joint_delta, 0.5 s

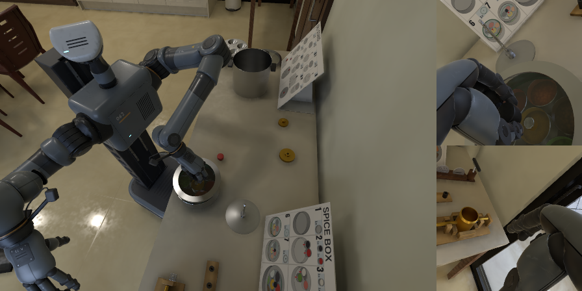R joints -33 75 70 134 78 -103 50, 355 -487 308, 0 0 -100, 83 -55 0, 96, tips 17 -13 122, 29 106 123, 6 107 125, -18 107 121. L joints 109 37 -91 112 -110 77 -75, 429 -71 107, 0 0 -100, -100 -4 0, 20, tips 17 -31 123, 25 -68 124, 6 -68 124, -14 -43 56. Torso joints 561. Base. Camera 727 -327 898, -31 45 -84, 87 50 -5

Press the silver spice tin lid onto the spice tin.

Rt500500500 L499487501492497501505485t506463481i498520493m500520491r500500500 B500500500
